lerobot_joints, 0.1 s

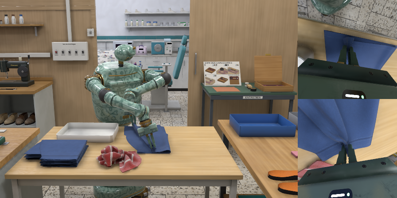R joints 97 18 -101 38 -103 65 -137, 755 -225 834, 38 9 -92, 58 75 31, 8. L joints 108 -6 -108 105 116 -92 98, 354 -67 837, 8 9 -99, 64 76 12, 8. Torso joints 240. Base. Camera 2015 -1264 1490, -76 61 -23, 63 78 -1
{"right_j1.pos": 96.8, "right_j2.pos": 18.0, "right_j3.pos": -101.4, "right_j4.pos": 38.0, "right_j5.pos": -103.4, "right_j6.pos": 64.6, "right_j7.pos": -136.9, "right_grip.pos": 7, "left_j1.pos": 107.9, "left_j2.pos": -6.2, "left_j3.pos": -107.9, "left_j4.pos": 104.8, "left_j5.pos": 115.7, "left_j6.pos": -92.2, "left_j7.pos": 98.3, "left_grip.pos": 7, "t1.pos": 239.8, "forward.pos": 0.0, "left.pos": 0.0, "turn_left.pos": 0.0}

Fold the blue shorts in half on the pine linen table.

{"right_j1.pos": 96.5, "right_j2.pos": 17.8, "right_j3.pos": -101.0, "right_j4.pos": 37.1, "right_j5.pos": -102.9, "right_j6.pos": 64.6, "right_j7.pos": -137.7, "right_grip.pos": 4, "left_j1.pos": 107.5, "left_j2.pos": -6.4, "left_j3.pos": -108.1, "left_j4.pos": 104.6, "left_j5.pos": 115.2, "left_j6.pos": -92.0, "left_j7.pos": 98.4, "left_grip.pos": 4, "t1.pos": 239.9, "forward.pos": -0.1, "left.pos": -0.1, "turn_left.pos": 0.0}
